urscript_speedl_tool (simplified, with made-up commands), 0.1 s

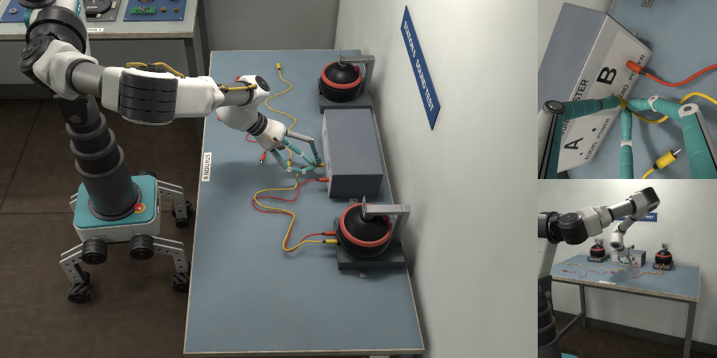R 120 1082 940, 71 70 -2, -70 71 2, 9, tips 0 -18 199, 7 4 197, -7 3 197. Base. Camera 1128, 0 77 63, 100 0 0

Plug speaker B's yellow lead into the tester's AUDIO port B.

speedl(in_tool([0.007, -0.025, 0.011, 0.00, 0.00, 0.00]), a=5)
rq_move(255)
set_thumb([0.000, 0.000, 0.000])
set_index([0.000, 0.000, 0.000])
set_middle([0.000, 0.000, 0.000])
set_base([0.000, 0.000, 0.00])
